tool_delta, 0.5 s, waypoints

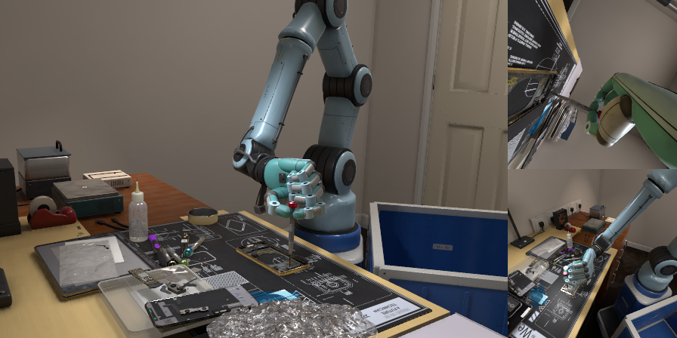R 72 251 802, -23 15 -96, 97 -3 -24, 0, tips 21 45 127, 23 64 129, 8 53 75, -12 51 67, -26 49 61. Camera 361, 0 21 98, 100 -2 0

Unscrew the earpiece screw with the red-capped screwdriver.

R502505499450503493500t503514493i503486491m500500500r500500500l501499500
